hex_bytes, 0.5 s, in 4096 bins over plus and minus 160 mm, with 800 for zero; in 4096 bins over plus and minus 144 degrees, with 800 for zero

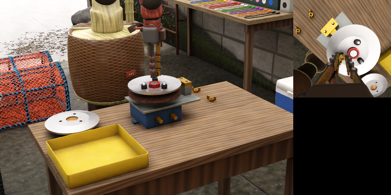R 6 552 1630, 1 100 0, -26 0 -97, 19. Base. Camera 727, -2 37 93, 100 4 0

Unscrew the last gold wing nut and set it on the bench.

7FF8097FF8017FD4FAFFF800800800
